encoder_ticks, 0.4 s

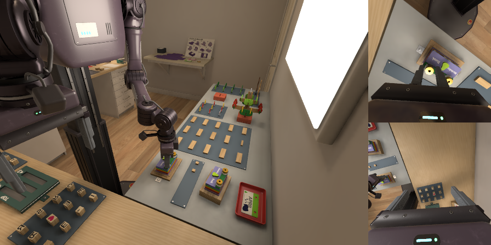R joints -27 128 17 123 -60 20 143, 398 -321 364, 0 0 -100, 0 -100 0, 110. L joints -1 -4 -38 85 48 -85 27, 380 26 63, 0 0 -100, -60 80 0, 30. Torso joints 939. Base. Camera 702 -410 595, -42 74 -53, 86 51 3
1746,3501,2247,3444,1371,2277,3673,110,2037,2001,1618,3015,2590,1083,2359,30,939,0,0,2048

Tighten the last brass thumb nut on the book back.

1745,3501,2248,3445,1371,2276,3675,110,2047,1958,1629,2982,2747,1107,2821,30,939,0,0,2048
